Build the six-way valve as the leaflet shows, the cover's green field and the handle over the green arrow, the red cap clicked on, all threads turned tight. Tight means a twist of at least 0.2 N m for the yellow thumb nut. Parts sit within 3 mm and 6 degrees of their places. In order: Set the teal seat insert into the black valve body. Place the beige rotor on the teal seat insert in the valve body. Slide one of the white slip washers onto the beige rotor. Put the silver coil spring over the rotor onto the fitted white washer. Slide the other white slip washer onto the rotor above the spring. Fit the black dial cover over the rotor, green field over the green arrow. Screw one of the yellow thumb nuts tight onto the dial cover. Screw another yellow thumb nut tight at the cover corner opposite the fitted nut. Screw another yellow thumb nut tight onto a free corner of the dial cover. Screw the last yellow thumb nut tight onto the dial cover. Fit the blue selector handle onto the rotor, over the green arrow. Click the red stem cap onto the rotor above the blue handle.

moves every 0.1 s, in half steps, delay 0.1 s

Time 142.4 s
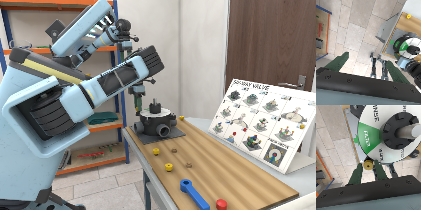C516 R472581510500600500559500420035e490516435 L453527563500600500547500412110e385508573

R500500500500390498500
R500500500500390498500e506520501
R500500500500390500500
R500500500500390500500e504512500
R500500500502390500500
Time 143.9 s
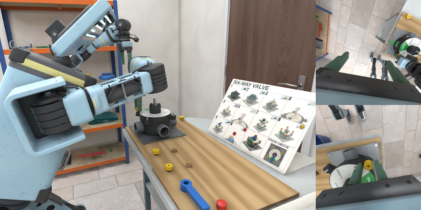C516 R472582510500600500449500586035e494529435 L453527563500600500547500412110e385508573

R500500500500460500500
R500500500500490500500
hold
hold
R500500500500500500465
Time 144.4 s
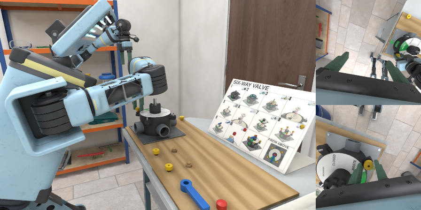C516 R472581510500600500420500560035e494530436 L453527563500600500547500412110e385508573

hold
hold
hold
R502500500500524500500
R502500500500566500500e500492498
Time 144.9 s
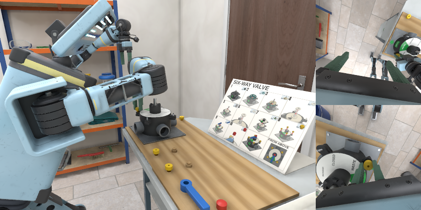C516 R472582510500600500424500565025e494530436 L453527563500600500547500412110e385508573

R500500500500594500500
R500500500500600500500e500488498
R500500500500602500500
R500500500500602502500e498488498
R500500500500602502500
